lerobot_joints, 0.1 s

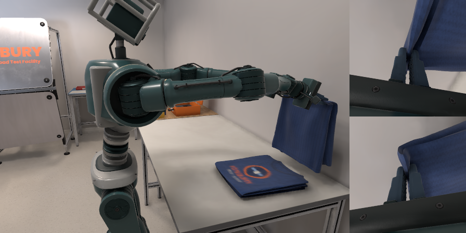R joints 98 22 -107 57 -140 35 163, 799 -187 384, 94 -2 -35, -35 2 -94, 7. L joints 94 -5 -102 31 -138 37 -24, 808 18 389, 94 -3 -34, -34 2 -94, 7. Torso joints 501. Base. Camera -27 -855 581, 28 92 -28, 96 -29 -1
{"right_j1.pos": 97.9, "right_j2.pos": 22.1, "right_j3.pos": -106.6, "right_j4.pos": 56.6, "right_j5.pos": -140.3, "right_j6.pos": 35.4, "right_j7.pos": 163.0, "right_grip.pos": 6, "left_j1.pos": 93.6, "left_j2.pos": -5.3, "left_j3.pos": -101.7, "left_j4.pos": 30.6, "left_j5.pos": -138.1, "left_j6.pos": 36.9, "left_j7.pos": -23.5, "left_grip.pos": 7, "t1.pos": 500.6, "forward.pos": 0.0, "left.pos": 0.0, "turn_left.pos": 0.0}

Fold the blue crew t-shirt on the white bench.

{"right_j1.pos": 95.2, "right_j2.pos": 21.4, "right_j3.pos": -104.7, "right_j4.pos": 54.6, "right_j5.pos": -144.7, "right_j6.pos": 34.2, "right_j7.pos": 164.8, "right_grip.pos": 4, "left_j1.pos": 91.6, "left_j2.pos": -7.5, "left_j3.pos": -102.6, "left_j4.pos": 25.9, "left_j5.pos": -140.1, "left_j6.pos": 33.6, "left_j7.pos": -22.2, "left_grip.pos": 5, "t1.pos": 501.4, "forward.pos": 0.0, "left.pos": 0.0, "turn_left.pos": 0.0}
